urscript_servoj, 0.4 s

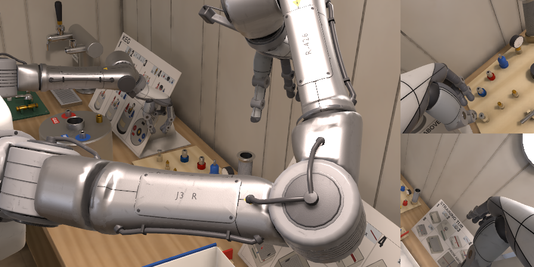R joints 60 86 -15 113 -94 98 -139, 500 -332 538, 0 0 -100, 100 0 0, 104, tips 9 -10 133, 25 112 135, 7 113 135, -11 113 131. L joints 55 44 -54 68 65 -48 7, 815 293 131, -1 0 -100, -91 41 1, 16, tips 16 -34 134, 25 -67 135, 7 -67 135, -11 -43 71. Torso joints 776. Base. Camera -278 -866 980, 65 59 -48, 68 -73 3
servoj([1.0484, 1.4978, -0.2669, 1.9747, -1.6327, 1.7077, -2.4272]) # right
rq_move(0) # right
set_thumb([0.009, -0.010, 0.133]) # right
set_index([0.025, 0.112, 0.135]) # right
set_middle([0.007, 0.113, 0.135]) # right
set_ring([-0.011, 0.113, 0.131]) # right
servoj([0.9584, 0.7626, -0.9453, 1.1797, 1.1372, -0.8371, 0.1298]) # left
rq_move(215) # left
set_thumb([0.016, -0.034, 0.134]) # left
set_index([0.025, -0.067, 0.135]) # left
set_middle([0.007, -0.067, 0.135]) # left
set_ring([-0.011, -0.043, 0.071]) # left
set_torso([0.776])
set_base([0.000, 0.000, 0.0000])

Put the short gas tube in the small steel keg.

servoj([1.0477, 1.4985, -0.2660, 1.9748, -1.6313, 1.7076, -2.4272]) # right
servoj([0.9592, 0.6955, -0.9474, 1.0230, 1.2102, -0.7726, -0.0355]) # left
rq_move(210) # left
set_thumb([0.016, -0.033, 0.134]) # left
set_index([0.025, -0.068, 0.136]) # left
set_middle([0.007, -0.068, 0.135]) # left
set_base([0.000, 0.000, 0.0001])
